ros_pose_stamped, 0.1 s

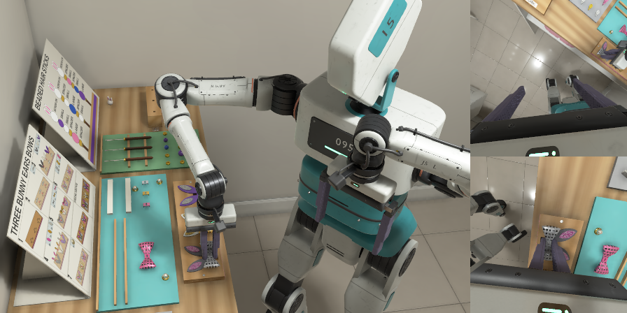R 379 -222 31, 0 0 -100, 76 -65 0, 17. L 347 136 358, 0 0 -100, 0 -100 0, 128. Base. Camera 1140 437 1235, -60 -47 -65, -64 77 4
right_pose: {position: {x: 0.3795, y: -0.2223, z: 0.0310}, orientation: {x: 0.909, y: 0.417, z: 0.001, w: 0.000}}
right_gripper: {position: 0.0167}
left_pose: {position: {x: 0.3468, y: 0.1362, z: 0.3582}, orientation: {x: 1.000, y: 0.000, z: 0.000, w: 0.000}}
left_gripper: {position: 0.1280}
base: {forward: 0.0000, left: 0.0000, turn_left: 0.000}

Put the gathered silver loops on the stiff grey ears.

right_pose: {position: {x: 0.3794, y: -0.2223, z: 0.0300}, orientation: {x: 0.909, y: 0.417, z: 0.002, w: -0.001}}
right_gripper: {position: 0.0287}
left_pose: {position: {x: 0.3470, y: 0.1361, z: 0.3582}, orientation: {x: 1.000, y: 0.000, z: 0.000, w: 0.000}}
base: {forward: 0.0001, left: 0.0000, turn_left: 0.000}
